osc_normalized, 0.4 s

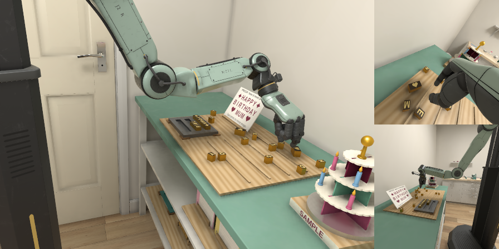R 595 -341 78, 14 -7 -99, -21 -98 4, 13, tips 20 33 149, 21 79 150, 8 52 89, -13 48 80. Base. Camera -246 -674 452, 68 63 -38, 70 -71 6

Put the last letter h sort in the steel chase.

[0.104, -0.484, -0.063, -0.047, -0.150, -0.450, 0.78, 0.000, 0.000, 0.000, 0.000, 0.000, 0.000, 0.000, 0.000, 0.000, 0.000, 0.000, 0.000, 0.000, 0.000, 0.000]
